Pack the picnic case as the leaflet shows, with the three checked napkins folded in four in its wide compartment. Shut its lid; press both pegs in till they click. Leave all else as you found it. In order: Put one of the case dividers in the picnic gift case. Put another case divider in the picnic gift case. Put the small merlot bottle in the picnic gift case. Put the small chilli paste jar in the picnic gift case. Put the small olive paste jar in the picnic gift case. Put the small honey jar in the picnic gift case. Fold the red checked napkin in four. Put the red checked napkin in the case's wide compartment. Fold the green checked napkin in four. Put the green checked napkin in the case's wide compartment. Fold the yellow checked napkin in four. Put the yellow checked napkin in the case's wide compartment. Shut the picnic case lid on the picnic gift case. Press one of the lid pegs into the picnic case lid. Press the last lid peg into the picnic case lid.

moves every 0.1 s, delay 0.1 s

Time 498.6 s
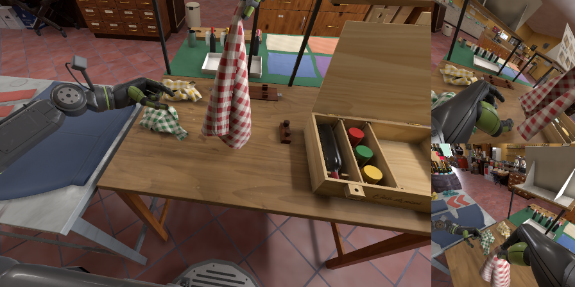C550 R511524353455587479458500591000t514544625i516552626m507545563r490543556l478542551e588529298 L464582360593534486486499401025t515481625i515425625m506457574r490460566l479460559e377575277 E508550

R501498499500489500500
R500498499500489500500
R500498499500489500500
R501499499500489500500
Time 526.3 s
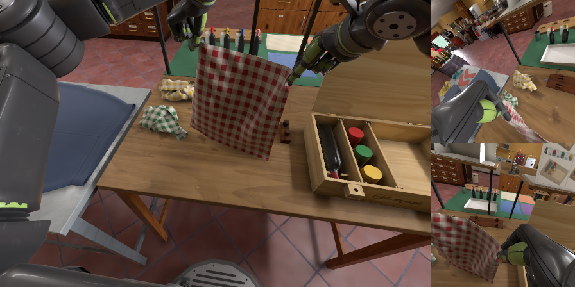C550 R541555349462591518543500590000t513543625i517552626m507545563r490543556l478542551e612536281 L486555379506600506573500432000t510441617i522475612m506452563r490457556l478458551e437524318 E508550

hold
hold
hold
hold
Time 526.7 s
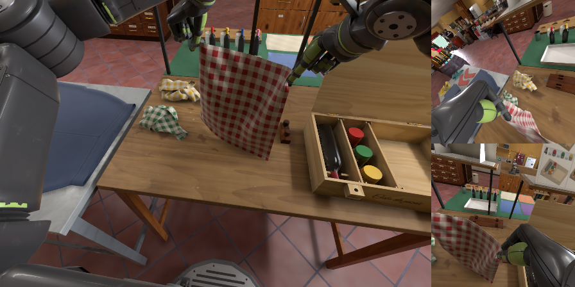C550 R541555349462591518543500590000t513543625i517552626m506545563r490543556l478542551e612536281 L486555379506600506573500432000t510441617i522475612m506452563r490457556l478458551e437524318 E508550

hold
hold
hold
hold
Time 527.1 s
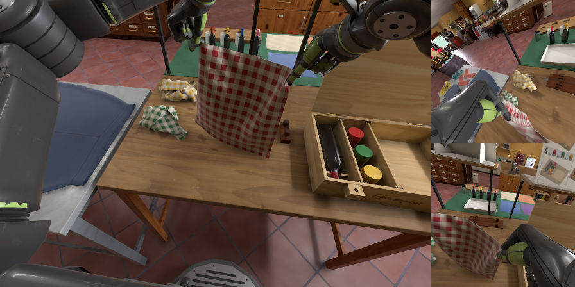C550 R541555349462591518543500590000t513543625i517552626m507545563r490543556l478542551e612536281 L486555379506600506573500432000t510441617i522475612m506452563r490457556l478458551e437524318 E508550

hold
hold
hold
hold
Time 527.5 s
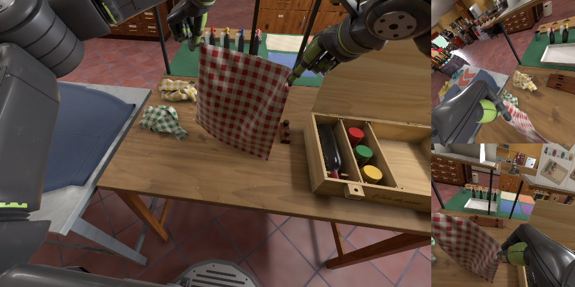C550 R541555349462591518543500590000t513543625i517552626m507545563r490543556l478542551e612536281 L486555379506600506573500432000t510441617i522475612m506452563r490457556l478458551e437524318 E508550

hold
hold
hold
hold
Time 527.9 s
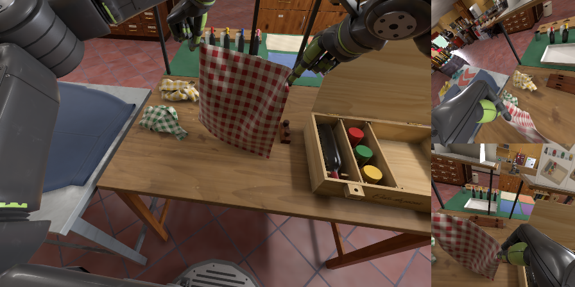C550 R541555349462591518543500590000t513543625i517552626m506545563r490543556l478542551e612536281 L486555379506600506573500432000t510441617i522475612m506452563r490457556l478458551e437524318 E508550

hold
hold
hold
hold
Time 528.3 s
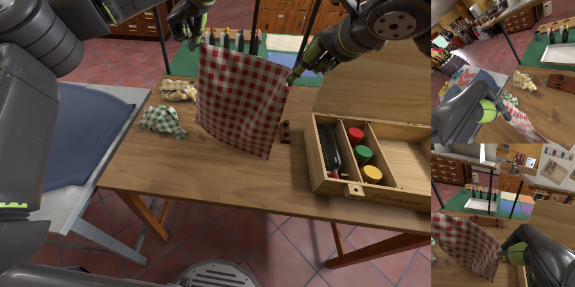C550 R541555349462591518543500590000t513543625i517552626m507545563r490543556l478542551e612536281 L486555379506600506573500432000t510441617i522475612m506452563r490457556l478458551e437524318 E508550

hold
hold
hold
hold
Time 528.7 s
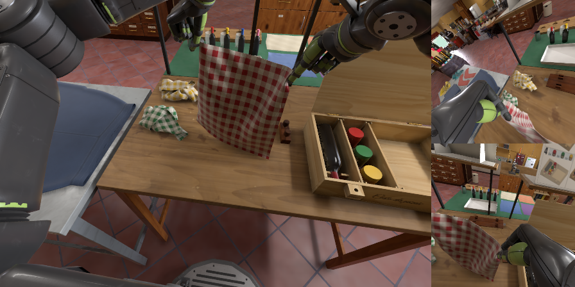C550 R541555349462591518543500590000t513543625i517552626m507545563r490543556l478542551e612536281 L486555379506600506573500432000t510441617i522475612m506452563r490457556l478458551e437524318 E508550

hold
hold
R499502498 L498502497
R498507495 L497507496e495499499
R498513492 L494513494e490497498
